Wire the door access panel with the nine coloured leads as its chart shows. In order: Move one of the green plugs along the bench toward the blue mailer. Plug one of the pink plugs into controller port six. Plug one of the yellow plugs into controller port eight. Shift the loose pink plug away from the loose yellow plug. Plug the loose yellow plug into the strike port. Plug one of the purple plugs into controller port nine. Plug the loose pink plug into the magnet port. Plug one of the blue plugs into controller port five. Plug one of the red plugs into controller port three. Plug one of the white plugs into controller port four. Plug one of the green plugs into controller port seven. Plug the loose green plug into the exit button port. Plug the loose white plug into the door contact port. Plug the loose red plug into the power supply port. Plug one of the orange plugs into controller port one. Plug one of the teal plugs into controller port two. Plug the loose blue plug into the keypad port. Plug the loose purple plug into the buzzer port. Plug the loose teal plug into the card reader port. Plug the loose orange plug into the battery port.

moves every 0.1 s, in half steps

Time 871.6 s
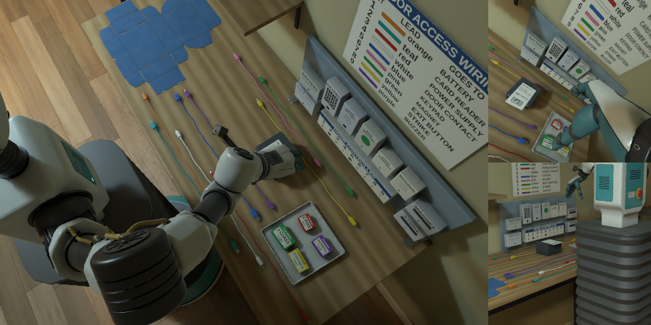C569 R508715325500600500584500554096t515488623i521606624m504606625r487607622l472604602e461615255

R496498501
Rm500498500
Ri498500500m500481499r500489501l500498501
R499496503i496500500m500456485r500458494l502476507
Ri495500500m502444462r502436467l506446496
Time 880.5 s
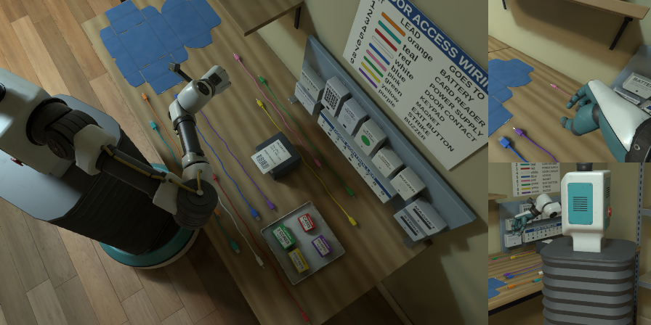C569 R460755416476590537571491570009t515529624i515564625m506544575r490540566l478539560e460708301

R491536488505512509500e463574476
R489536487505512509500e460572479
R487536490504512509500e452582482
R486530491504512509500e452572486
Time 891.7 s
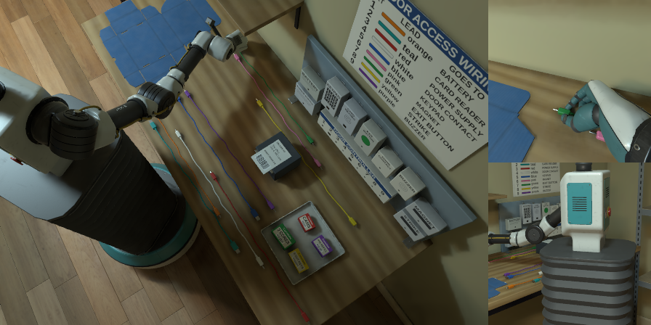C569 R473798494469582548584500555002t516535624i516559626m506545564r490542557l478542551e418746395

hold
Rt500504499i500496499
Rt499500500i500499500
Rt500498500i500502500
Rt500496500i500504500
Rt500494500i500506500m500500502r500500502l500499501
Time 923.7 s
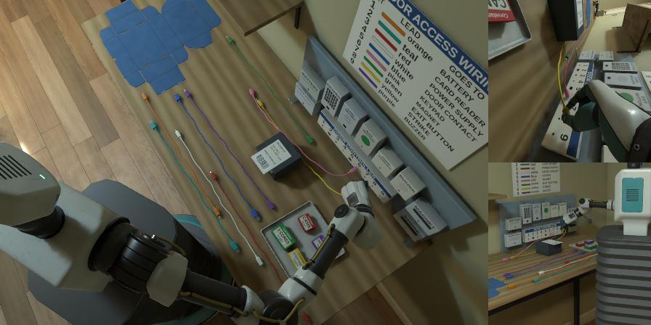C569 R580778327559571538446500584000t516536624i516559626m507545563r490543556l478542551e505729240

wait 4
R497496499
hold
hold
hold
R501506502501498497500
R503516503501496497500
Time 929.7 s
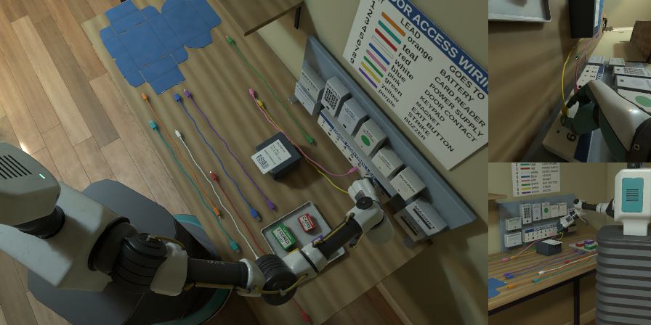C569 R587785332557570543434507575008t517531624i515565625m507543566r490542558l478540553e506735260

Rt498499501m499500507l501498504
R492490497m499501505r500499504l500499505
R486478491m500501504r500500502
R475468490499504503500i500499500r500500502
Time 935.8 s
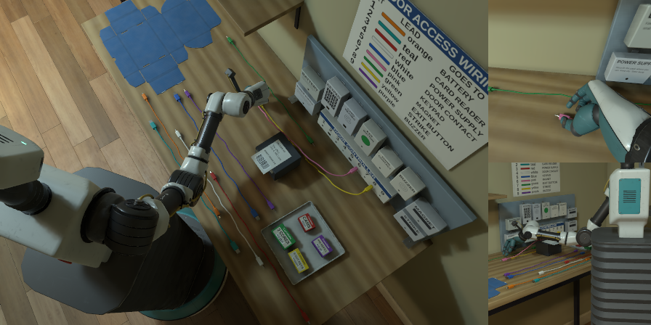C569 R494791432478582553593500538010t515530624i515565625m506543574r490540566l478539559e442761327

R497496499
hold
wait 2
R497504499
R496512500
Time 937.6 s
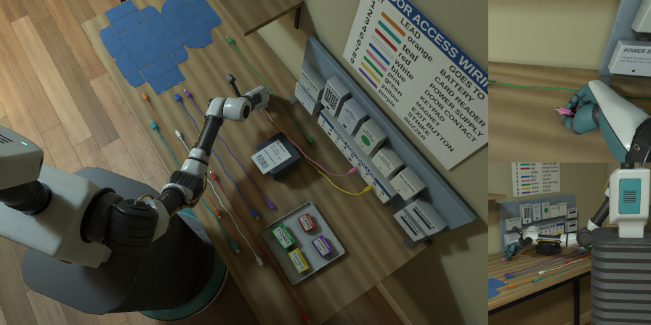C569 R494799432478582553592500539001t517535623i516558624m506543572r490540564l479539557e442761326

R497498499499500498500t499504499i500497499m500500497r500500497l501501498
Rt499502500i500498500m500500497l501501498
Rm500500497r500500497l500500498
Rt499504499i501495499m500500497r500500497l500500498
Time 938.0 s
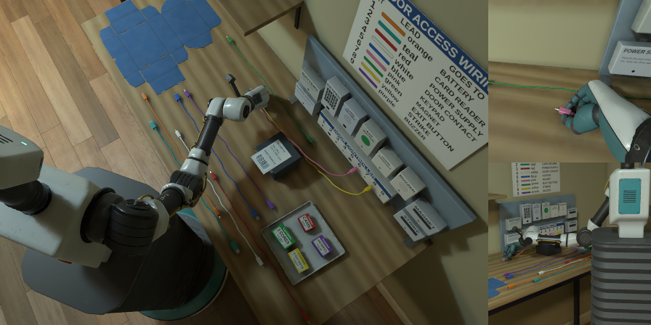C569 R494799432478582553592499539001t517535623i516560624m507543568r491540561l479540555e442761326

R497490499t499506498i501492497m500500497l500500498
R497478499t499508497i501491497m500500497r500501497l500501498
R502464510500496500500t500507498i501493498m500500497
R511456528500488500500t500502499i500498499m500501498l500501499
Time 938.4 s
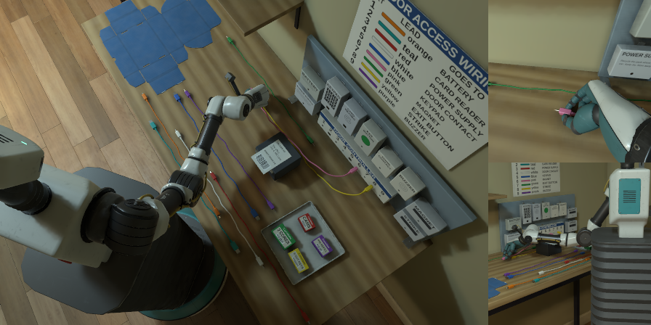C569 R494796433478582553592500539001t515535623i516559624m507543565r491541557l479540552e442761327

R519466544500482500500r499501499l500501499
R522490552500478500500t501504499i501496499
R518514542500480500500r499502499
R512524525500486500500t501506499i501494499
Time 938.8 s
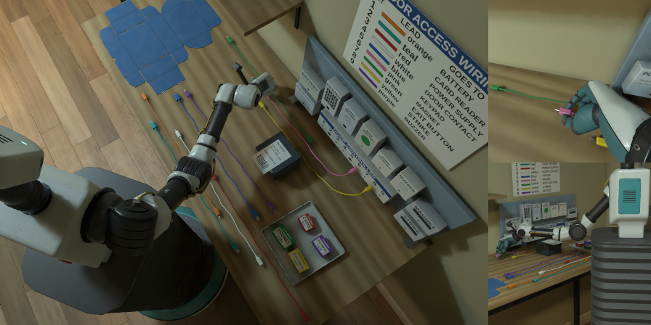C569 R498793442471582549586500551002t516535623i516559624m507544564r490542556l478541551e450752336

R503526507t501508498i501492498
R498518501502498499500t501506499i501494498m500501499
R497512497t500504499
R497504499i500495499
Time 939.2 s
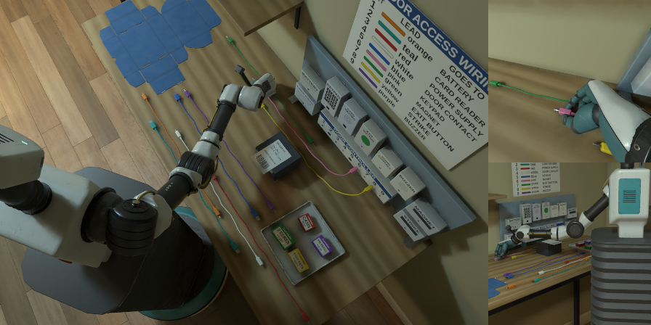C569 R499798443469582549584500554002t516535624i516559624m507545563r490543556l478541551e451751337

Rt501505499m500500501
hold
hold
Rt500508498i501492497
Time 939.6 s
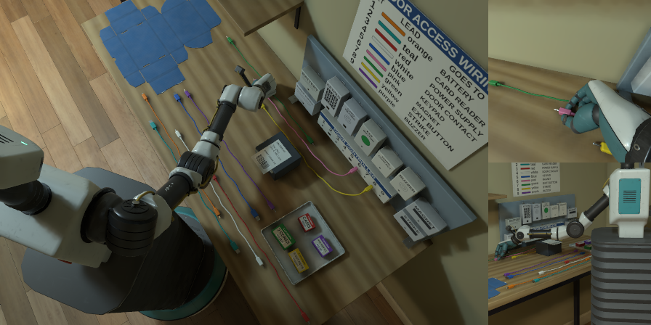C569 R499798443469582549584500554002t516535624i516559625m507545563r490543556l478541551e451750338

Rt500507498i501493498
Rt500503499i500497499
Rt500499500i500501500
Rt500497500i500503500
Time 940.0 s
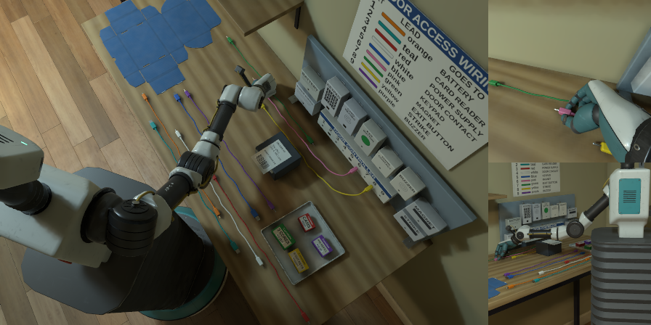C569 R499798443469582549584500554003t516535624i516559625m507545564r490543556l478541551e451750338

Rt500496500i500503500
hold
R497496499i499502500
R497486499
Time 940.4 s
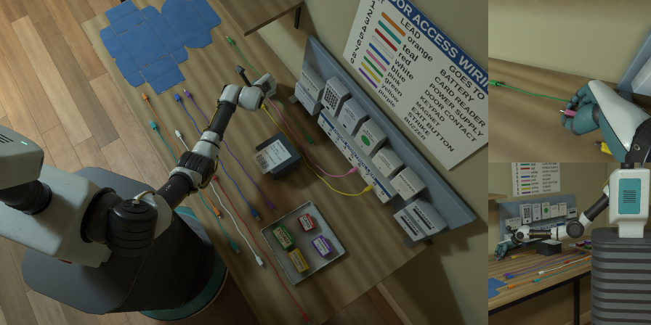C569 R499798443469582549584500554007t516532624i516562625m507545564r490543556l478541551e451750338

R497474499t499498500i499502500
R497460499m500500502r500499502l500499502
R497456499m500499505r500498504l500499504
R497466499t499499501m500498507r500499503l500499503
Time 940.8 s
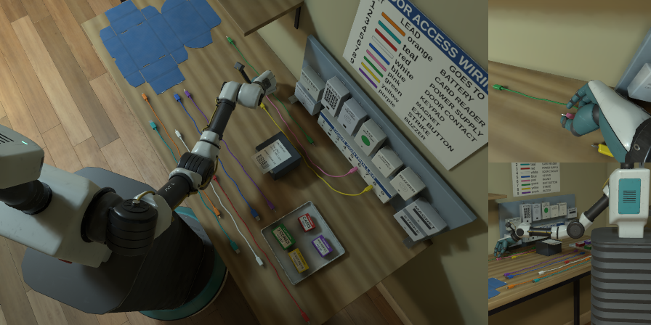C569 R499793443469582549584500554009t516530624i515564625m507545566r490542558l478541553e451751337

Ri500501501m500499506r500499506l501499505
Rm499501504l501499504
Rm499500502r500499505l501499504
Rm500500502r500500502
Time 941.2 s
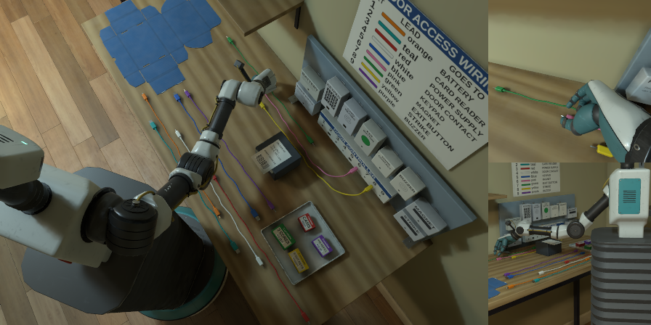C569 R499791443469582549584500554011t515529625i515565626m506544572r490541564l479539558e451751337

Rm500500502r500500502
R497494499m500500502l500500501
R499480496
R500464489
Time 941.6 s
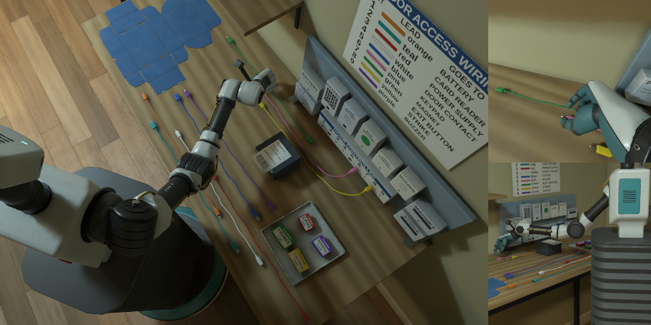C569 R499789443469582549584500554010t515529625i515565626m506543574r490541566l478539560e451751337

R505460462503500501500
R508470431505498502500
R510488408507496506500
R510500408508496505500
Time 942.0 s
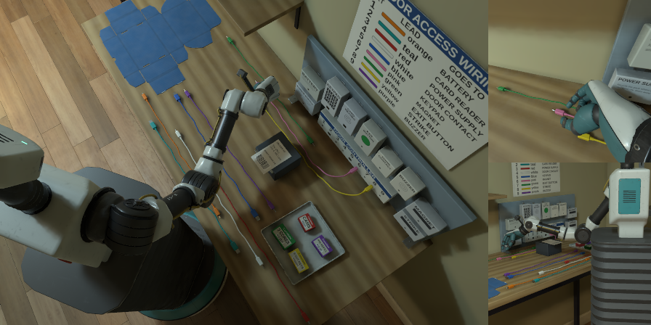C569 R501785429467579551584500555010t515529625i515565626m506543574r490541566l478539560e453759325

R508516426507498506500
R504526449504498505500
R501526476
R498522490
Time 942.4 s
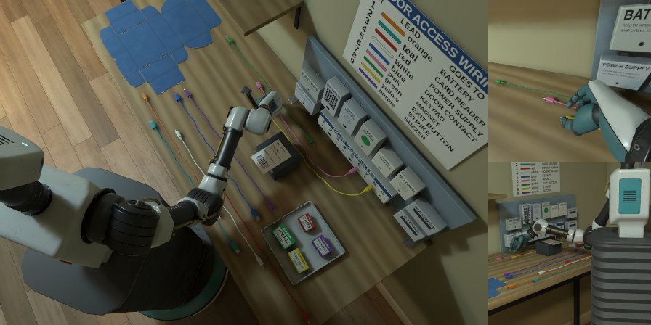C569 R502790420464577553583501556010t515529625i515565626m506543574r490541566l478539560e456764313

R499510498
hold
R497498499
hold
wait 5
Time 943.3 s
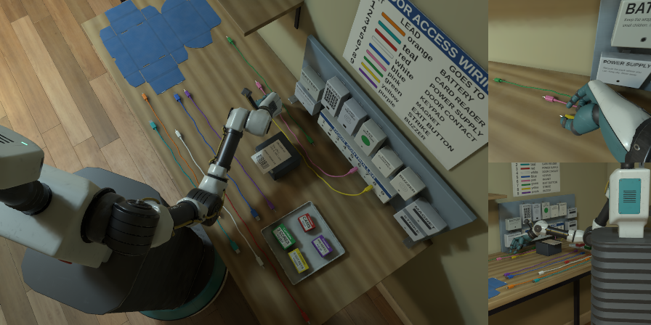C569 R502791420464577553583501556010t515529625i515565626m506543574r490541566l478539560e456764313

R500504496
R503512492502498499500
R506522489
R505522492502498499500
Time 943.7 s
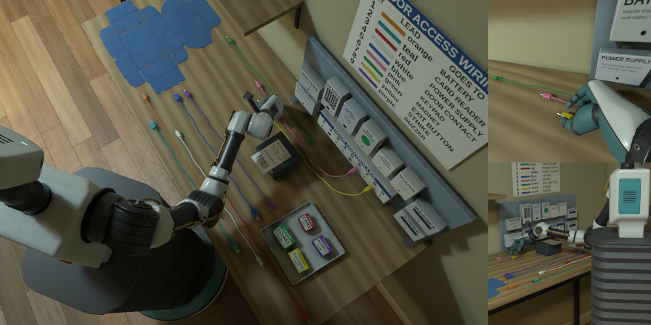C569 R503795419464577553582500557010t515529625i515565626m506543574r490541566l478539560e456765312

R502520495
R499516498
R497510499
R497506499
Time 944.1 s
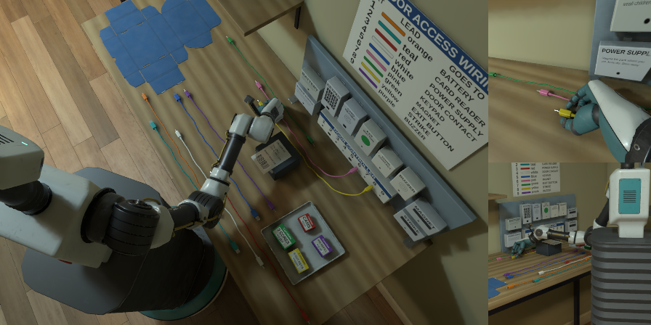C569 R504798419463576553582500557010t515529625i515565626m506543574r490541566l478539560e456765311

hold
R497500499
hold
Rt499506500i500493500
hold
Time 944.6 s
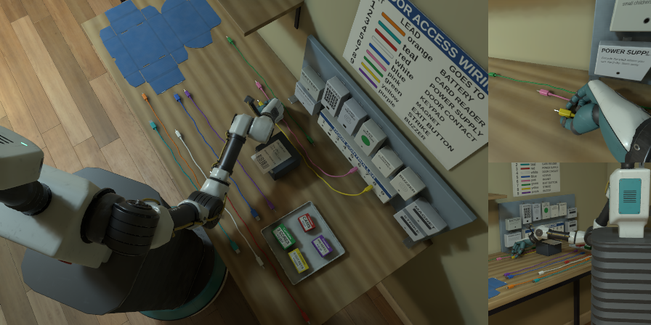C569 R504798418463576553582500557007t516531625i515563626m506543574r490541566l478539560e456765311

Ri501492500
Rt499506499i501492499
Rt499504499i501495499
Rt500511496i502490496m500500498r500500498l501500498
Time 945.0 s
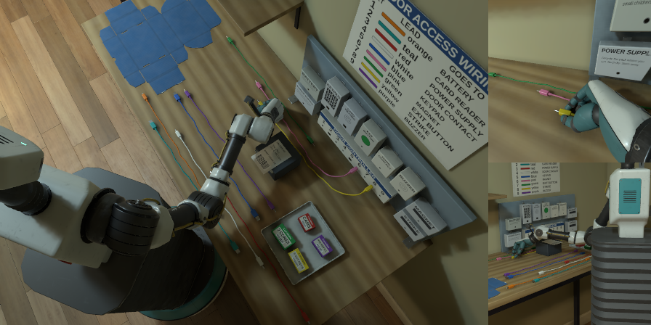C569 R504798418463576553582500557002t516533625i516558626m506543574r490541566l478539560e456765311

Rt501517494i503484493m500500497r500500497l501500497
Rt501519493i503482493m500500497
Rm500500497r500500497l501500497
Rm500500497r500500497
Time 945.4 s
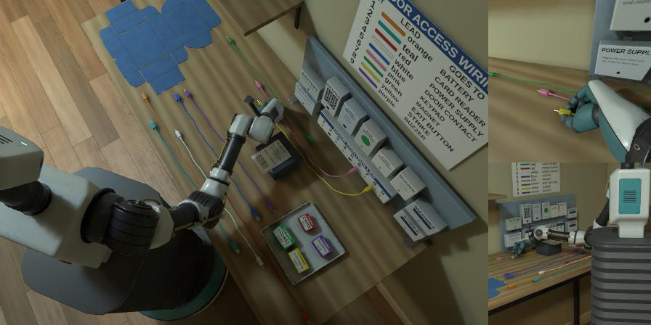C569 R503798418463576553582500557001t516535624i516557626m506544570r490540562l479539556e456765311

Rm500500497l501500498
Rm500500497r500500497l500500498
hold
R497496499t501521492i503479491m500500497r500501497l500500498
R497480499502500499500t502527489i505473487m500500497l500501498
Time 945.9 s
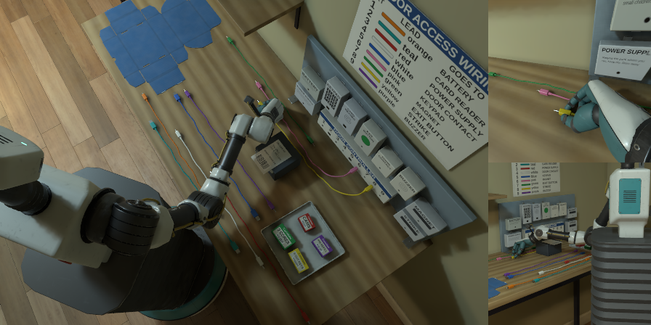C569 R503798418463576553582500557000t516535624i518557626m506544567r490540559l479539554e456765311

R500460496504504500500t501524490i502475488m500500497r500501498
R505432490507508502500t504515495i497483493m500501497r500501498
R511414479507512502500t507512497i500487495l500501499
R523400459506518500500t508513496r500501499
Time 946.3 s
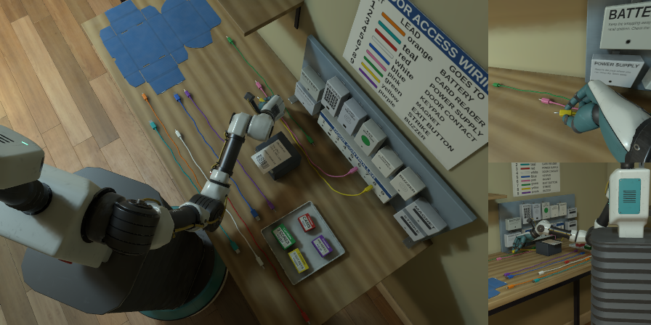C569 R505787417466574558585498553001t514535624i516557626m506545563r490542557l478540552e458765308

R532398438506524500500t505514496r499501499l500501499
R544418414503530501500t502516495i502486495
R550444397496534501500t501518493i503483493
R555472387490538502500t501521492i504480492r500501500
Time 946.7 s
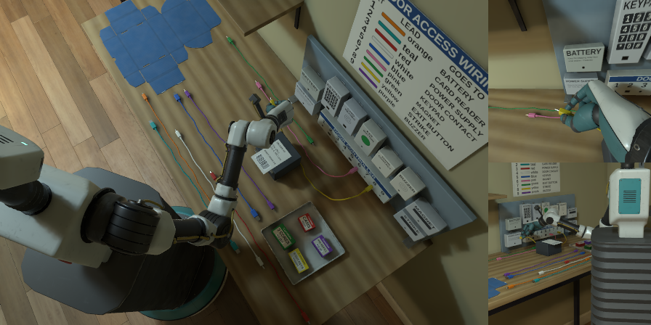C569 R514771401478573564594498535001t518535625i516557626m506545563r490542556l478541551e465765294

R556490384488540502500t501523491i504478490
R557500381486542503500t502525489i503474487
R557500381486546503500t504527488i499471485
R559496381487550501500t507527488i502472486
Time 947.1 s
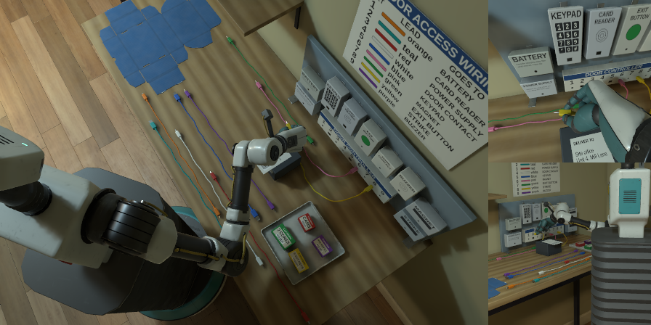C569 R527770377495578562600502506000t514536624i518557626m506545563r490543556l478541551e476759274

R558494383490554497500t508528488i504473486
R557494381490556495500
R553496383492558495500
R552498386491560493500
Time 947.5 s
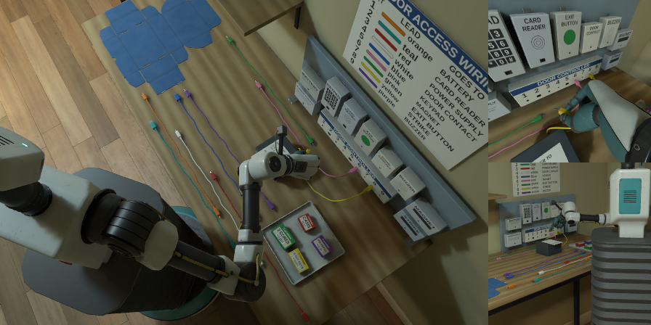C569 R539770353519582554595499468001t519535624i516556625m506545563r490543556l478541551e488744257

R550502386492560490500
R550506384491560488500
R553508383489560487500t500528487i505474487
R559506387488556485500
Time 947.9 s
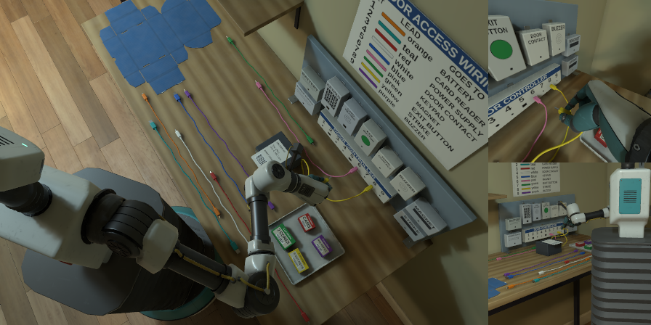C569 R551771329545581537574490433000t520535624i516556625m506545563r490543556l478541551e495731250

R568500388485552484500
R577492395485544482500
R587486402485538482500
R594492410488532485500t499527488
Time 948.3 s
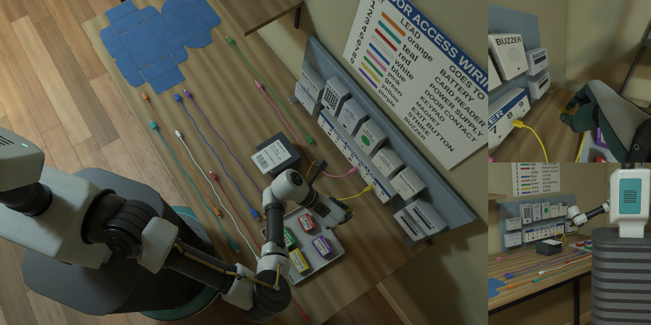C569 R567770308562577513548476416000t520536624i516557626m506545563r490543556l478541551e501718250

R599502419495524491500
R603526433507512502500
R603546445518500508500
R590558465526490511500
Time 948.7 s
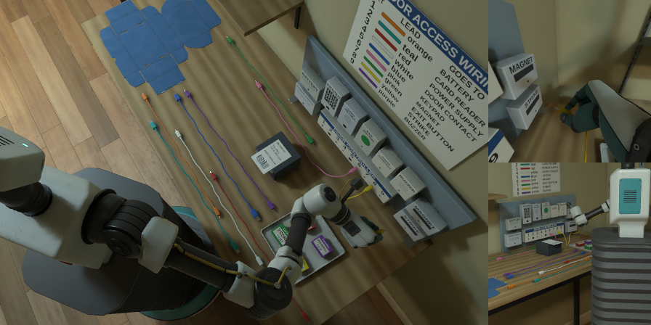C569 R588775293564577509539478410000t519536624i516557626m506545563r490543556l478541551e501720251

R571558485528482513500
R550544502525480510500
R534530510519482505500
R520518512513486501500t498527488i505472486
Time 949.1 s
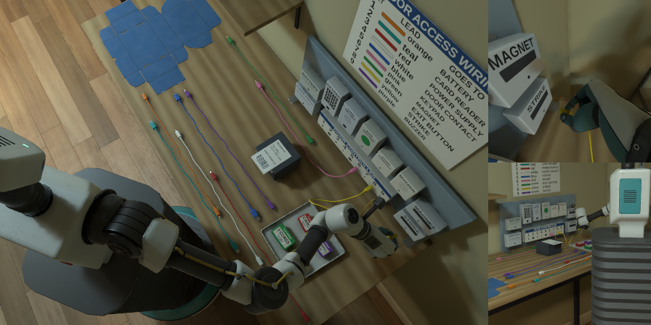C569 R600785293556577529550496413000t519536624i516557626m506545563r490543556l478541551e499726253

R511510511509490501500
R502504506504494500500t497524490i504475488
Rt497516494i503483493r500500499l500501500
Rt498512496i502486495
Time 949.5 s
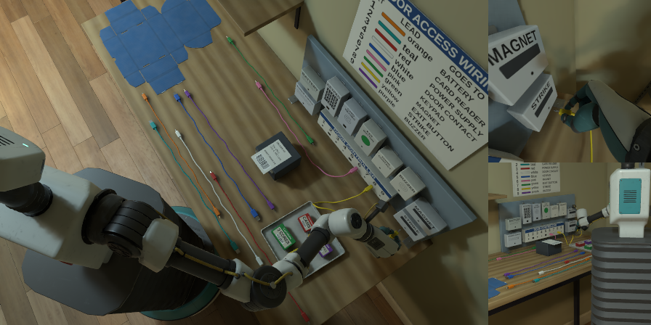C569 R602787294554576535554500416001t516535624i517557626m506545563r490543556l478542551e498728254

hold
Rt502513496i501486495
hold
hold
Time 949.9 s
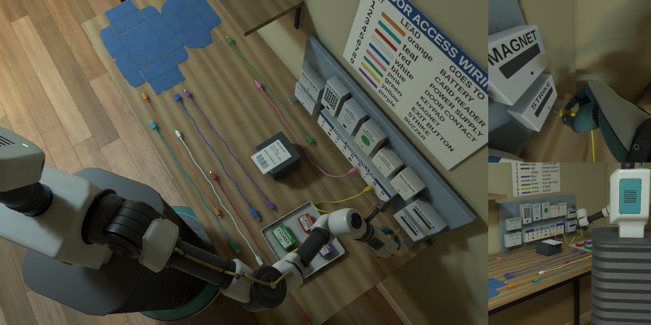C569 R602787294554576535554500416002t515535624i517557626m506545563r490543555l478542551e498728254

hold
hold
R503494503501512502500
R508496505499524503500
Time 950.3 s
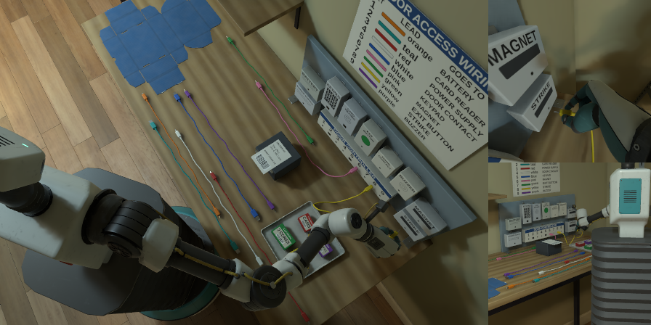C569 R602787294555577533552500414002t515534624i516557626m506545563r490543555l478542551e498729255

R510498509499524503500
R506500510497516503500t503516495i502484494
R505496509t503514496i502486495
R505496507i502487495
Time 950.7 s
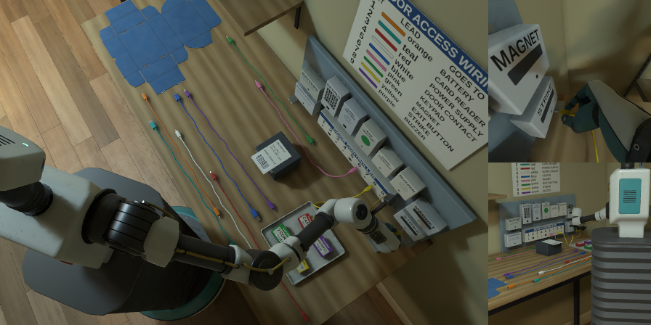C569 R605787296557578526541500409001t516535624i516557626m506545562r490543555l478542551e497737267

R506494504
R504496505
R504496505502502499500
R507494508502504499500t503516495i503483494
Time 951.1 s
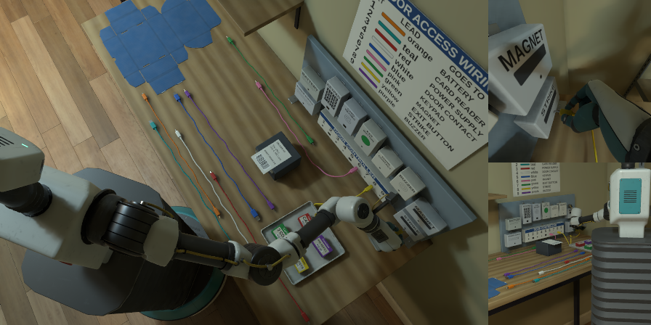C569 R606787296557578525540500408001t515535624i516558626m506545563r490543555l478542551e497738270

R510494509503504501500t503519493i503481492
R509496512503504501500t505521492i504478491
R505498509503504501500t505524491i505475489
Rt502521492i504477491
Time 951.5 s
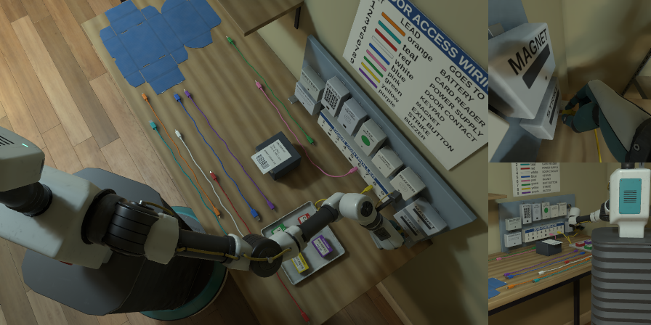C569 R608788298557579525537502407001t515535624i516557626m506545562r490543555l478542551e497739276

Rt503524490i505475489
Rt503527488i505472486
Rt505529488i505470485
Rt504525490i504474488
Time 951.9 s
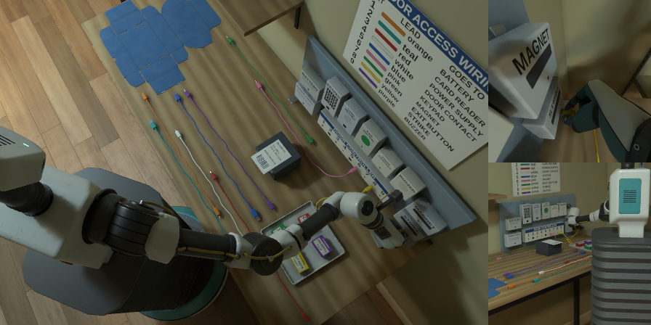C569 R608788298557578525537503407000t513536624i516557626m506545562r490543555l478542551e497739276

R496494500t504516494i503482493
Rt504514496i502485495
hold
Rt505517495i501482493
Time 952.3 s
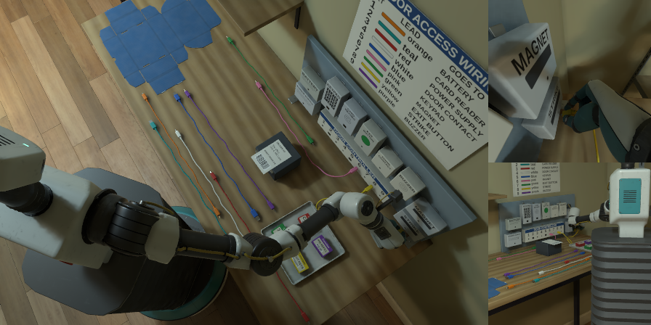C569 R608787298557578525537503407001t512535624i517557626m506545562r490543555l478542551e497739276

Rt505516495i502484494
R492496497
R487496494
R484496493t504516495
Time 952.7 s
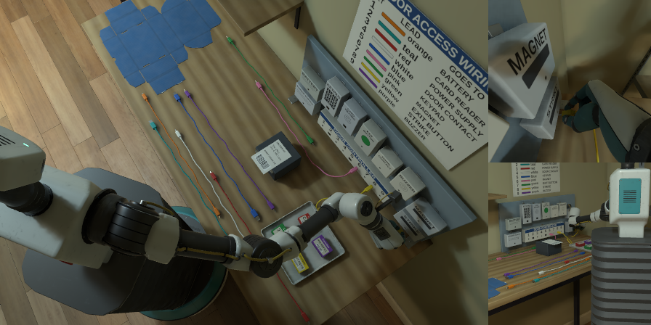C569 R607787297557578525537503407001t513535625i517557626m506545562r490543555l478542551e497738274

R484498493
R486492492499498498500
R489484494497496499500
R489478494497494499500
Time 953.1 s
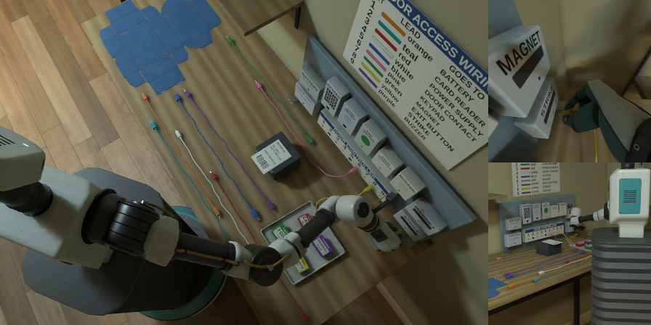C569 R605786296557578525538501408001t513535625i517557626m506545562r490543555l478542551e497737268

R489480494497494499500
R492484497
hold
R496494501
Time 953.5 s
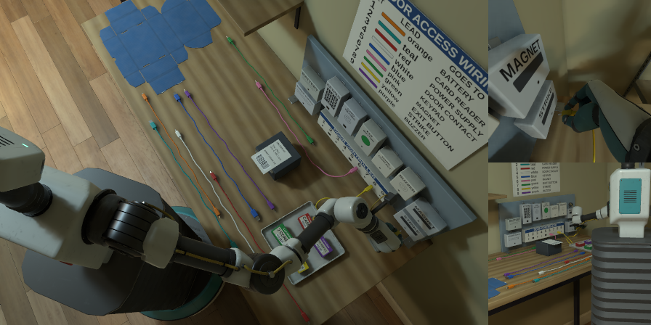C569 R604784295557578526541500409001t513535625i517557626m506545562r490543555l478542551e498734264

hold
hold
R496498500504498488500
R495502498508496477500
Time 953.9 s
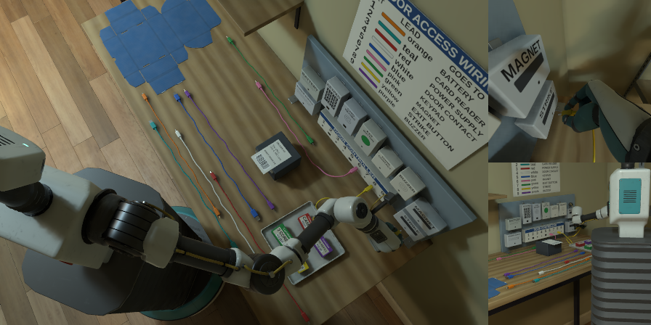C569 R604784296559576527541500409001t513535625i517557626m506545562r490543555l478542551e498734263

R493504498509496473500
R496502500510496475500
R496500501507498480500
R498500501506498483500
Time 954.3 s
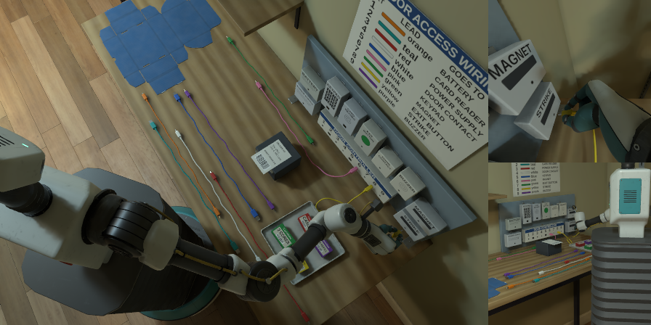C569 R604785295570564532543498410001t513535625i517557626m506545562r490543555l478542551e495736259

R496500501505498485500
R496500501504498488500
R498498501503498492500
R501496502502500495500
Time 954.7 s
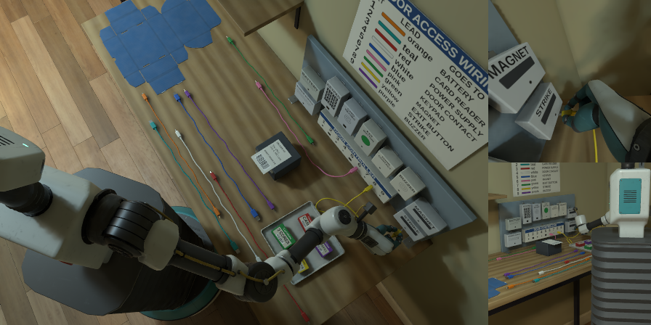C569 R604785296575556535544498410001t513535625i517557626m506545562r490543555l478542551e493738259

R503496503
R504496505
R505496507
R504496505
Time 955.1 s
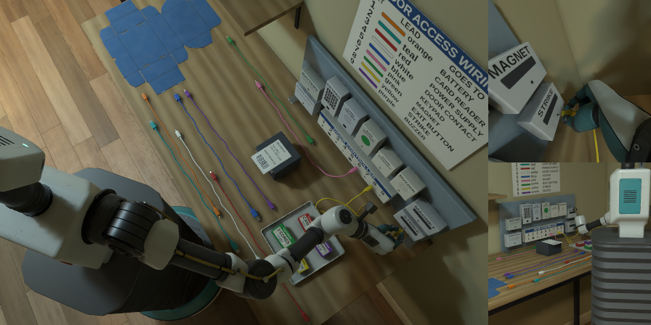C569 R606786296575556535544497410001t513535625i517557626m506545562r490543555l478542551e493740261

R501498504
R499500503
R499502503
R501502502
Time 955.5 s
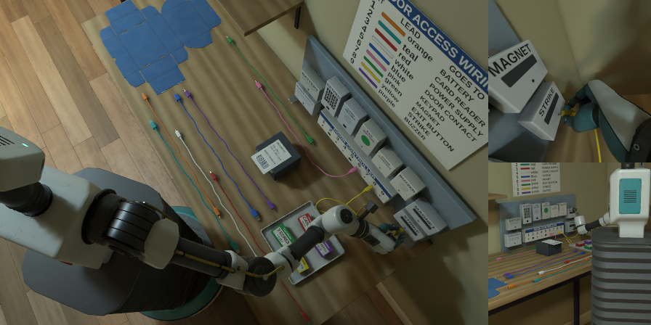C569 R606786297575556535544498410001t513535625i517557626m506545562r490543555l478542551e493741263

R504502505
R505502507t504517494i502483493
Rt504520493i502480492
Rt504523492i503477490
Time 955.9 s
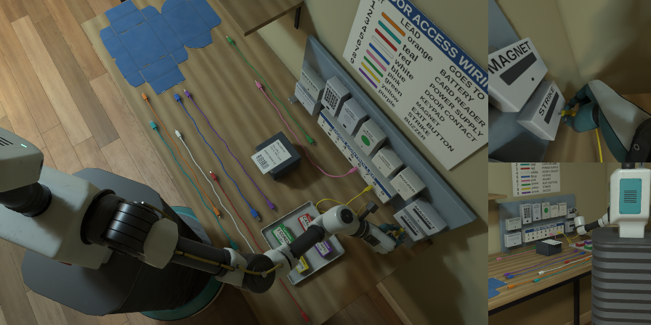C569 R607787297576555535544497410001t513535624i516557626m506545562r490543555l478542551e493742265

Rt505525490i505475488
Rt505528489i505472487
Rt506530487i506470485
R502498506t507536483i507465481
